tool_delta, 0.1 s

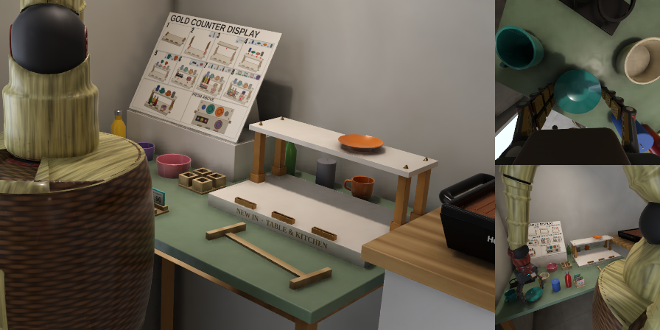R -399 643 1792, 0 100 -1, 99 0 -13, 97. Base. Camera 635, 2 32 95, 100 -5 0

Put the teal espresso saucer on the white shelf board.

R501512464500500500497 B500500500
